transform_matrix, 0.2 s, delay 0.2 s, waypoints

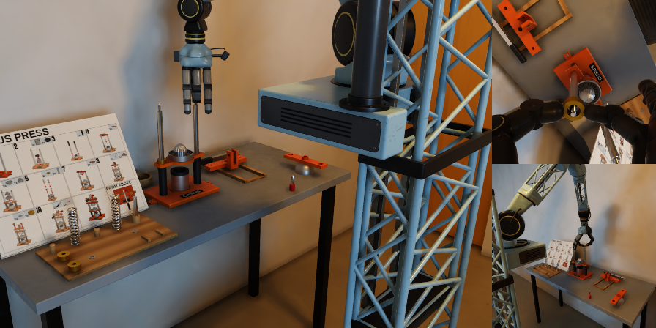R 655 0 293, 1 0 -100, -80 60 0, 23, tips 0 -25 158, 30 95 176, 0 22 160, -30 94 177. Base. Camera -520 963 629, 66 -67 -34, -71 -71 1
matrix: -0.600 -0.800 0.005 0.655 -0.800 0.600 0.002 0.000 -0.004 -0.003 -1.000 0.293; gripper: 0.023; thumb: 0.000 -0.025 0.158; index: 0.030 0.095 0.176; middle: 0.000 0.022 0.160; ring: -0.030 0.094 0.177
base: 0.000 0.000 0.000

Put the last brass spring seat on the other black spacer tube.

matrix: -0.603 -0.795 0.068 0.655 -0.790 0.606 0.090 0.000 -0.113 0.001 -0.994 0.263; gripper: 0.008; thumb: 0.000 -0.021 0.156; index: 0.030 0.095 0.177; middle: 0.000 0.017 0.158
